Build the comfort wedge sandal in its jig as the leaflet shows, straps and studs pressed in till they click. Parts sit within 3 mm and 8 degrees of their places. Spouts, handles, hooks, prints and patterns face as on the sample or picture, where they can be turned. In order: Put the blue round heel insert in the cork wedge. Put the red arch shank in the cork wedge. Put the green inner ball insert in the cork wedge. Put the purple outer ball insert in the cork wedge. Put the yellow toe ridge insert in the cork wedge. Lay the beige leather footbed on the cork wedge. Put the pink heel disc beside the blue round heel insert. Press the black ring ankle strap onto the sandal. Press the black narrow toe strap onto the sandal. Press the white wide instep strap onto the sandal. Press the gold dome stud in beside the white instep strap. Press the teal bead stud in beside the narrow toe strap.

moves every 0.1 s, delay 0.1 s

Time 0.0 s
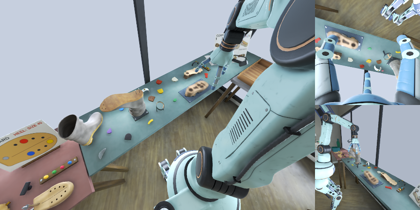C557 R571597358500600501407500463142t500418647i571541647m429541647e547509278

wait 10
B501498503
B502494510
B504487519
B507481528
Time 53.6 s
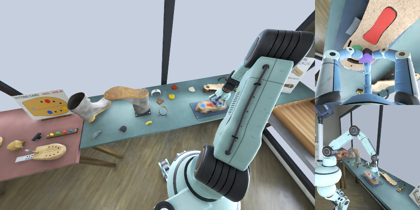C557 R614670367500600502478498598025t500479632i518510632m483510632e579542320

R499508500500497499500
R499507500
hold
hold
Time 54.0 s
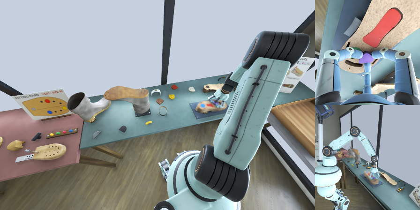C557 R614673367501600502475498597024t500479632i517509632m483510632e580544321

Rm502499499
hold
Rt500501499
hold
Rm501499499
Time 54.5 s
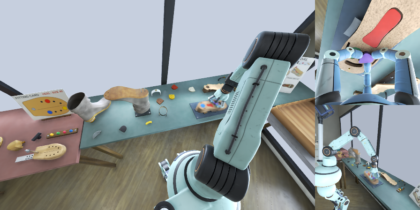C557 R614673367501600502475498597024t500479632i517509632m483509632e580544321

Rt500501500i500499500m501500500
Rt500499500i501501500m499501500
Rt500496500i503502500m497502500
Rt500494501i505503500m495503500
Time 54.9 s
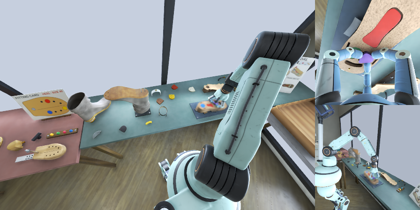C557 R614673367501600502475498597026t500478632i517509631m482510632e580544321

Rt500494500i507504501m495503500
Rt500497500i508505502
Ri508505503
Ri508505503m499501500
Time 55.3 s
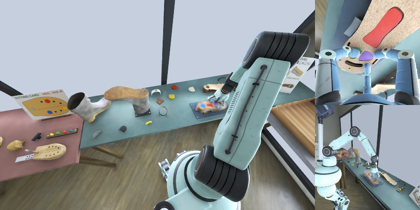C557 R614673367501600502475498597036t500472632i521512631m477513632e580544321

hold
Ri507504503
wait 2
Ri506503503
hold
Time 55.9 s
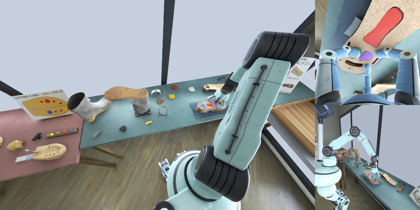C557 R614673367501600502475498597039t500472632i523514632m476513632e580544321

R498499500t500502500i502500501m501499500
R497492499t500505499i497497499m505497498
R489485498500498499500t500508497i491494496m510494495
R473480495500496500500t500509496i487493493m512493493
R458480492500495500500i491495496m508496496
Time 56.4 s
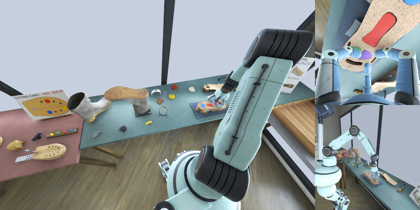C557 R610669366501600502473498596026t500478631i519510630m483510630e575539318

R446483489499495500500t500495503i505503504m494504504
R441487486499496500500
R439489484499496500500
R439491482499497501500
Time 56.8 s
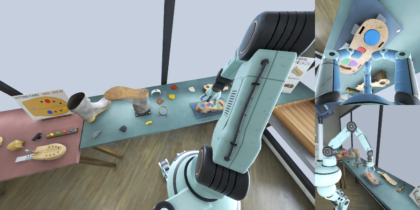C557 R590663362502600502467499594027t500477632i518510631m482510631e564531314

R439492481500497501500
R440492481500497501500
R440492481499498501500
R440493481499498501500
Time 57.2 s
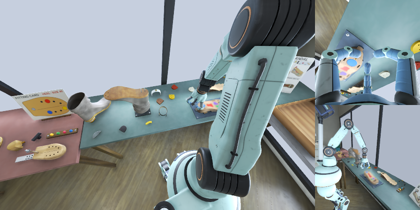C557 R560658353501600502462499593033t500475633i521512633m479512632e547522305

R440493481499498501500
R440494481499498501500
R439494481
R439496481499498501500
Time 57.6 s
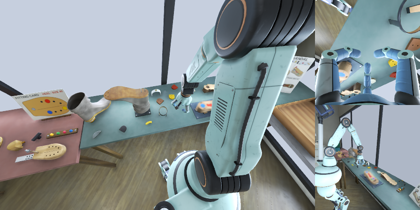C557 R537656345501600501460499592033t500475633i521512633m479512632e539519300

R439498482
R439501482500499501500
R439506482500499501500
R443512483
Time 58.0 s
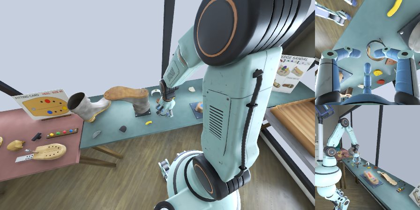C557 R510655337501600501458500591033t500475633i521512633m479512632e528518295

R449520485
R459524489
R469524492499501501500
R479520495
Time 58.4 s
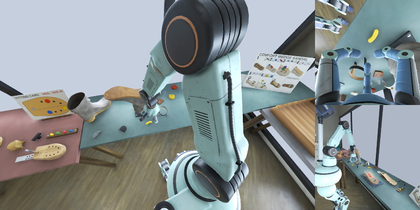C557 R489662331501600501457500590033t500475633i521512633m479512632e516523298

R489514497
R495509499
R499504500500500501500
R500501500
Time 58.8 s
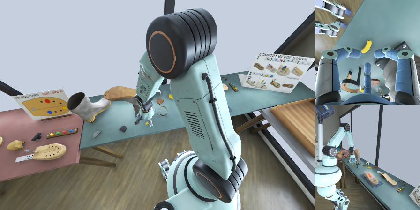C557 R482669329501600500458500591033t500475633i521512633m479512632e510528301

hold
hold
hold
R500507501500501500500
R500516501500502500500
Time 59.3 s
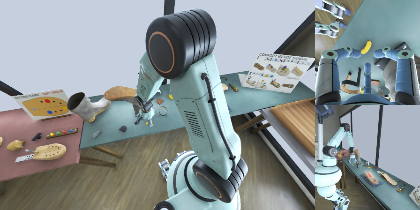C557 R482669329500600500458500591033t500475633i521512633m479512632e510528301

R500522501500503500500
R500525501500503500500
R500519501
R500512500
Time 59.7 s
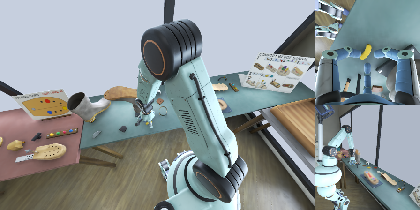C557 R482678329500600500462500592033t500475633i521512633m479512632e506534306

R500505500
hold
hold
Rt500506500i496498500m504498500
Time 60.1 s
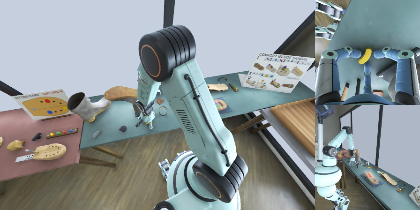C557 R482681330500600500462500592033t500475632i521512632m479512632e504537308

R500500500
Rt500506500
Ri496498500m504498500
Rt500503500i496498500m504498500
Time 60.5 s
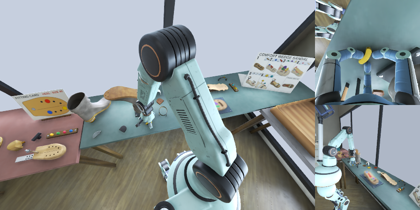C557 R482680330500600500462500592024t500481632i517510632m482510632e504537308

Rt500503500i496498500m504498500
Rt500503500i496497500m504497500
Rt500499500i496497500m499500500
Rt500501499i499499499m501499499
hold
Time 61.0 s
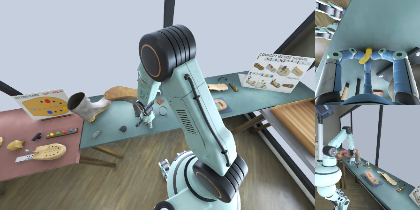C557 R482680330500600500462500592017t500483633i513508633m486509633e505537308

Rt500503499i500499499m503498499
Rm502498499
R500499500
R501493500
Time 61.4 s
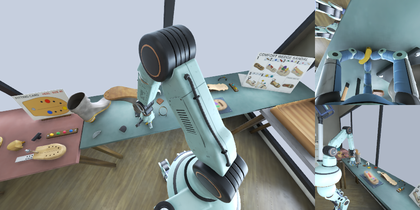C557 R482680330500600500462500592016t500483632i513508632m486509632e504537308

R503485499500501500500
R511472496500505500500
R521462493500509500500
R531459493500513500500
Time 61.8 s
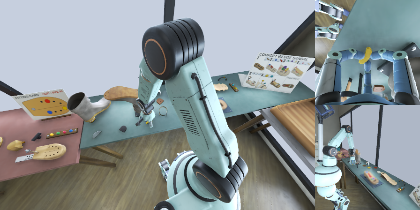C557 R485674329500600500465500594016t500484633i513508632m486509632e509531304

R538462495500516500500
R546471502500517500500
R553480509500518499500
R557489515499519499500
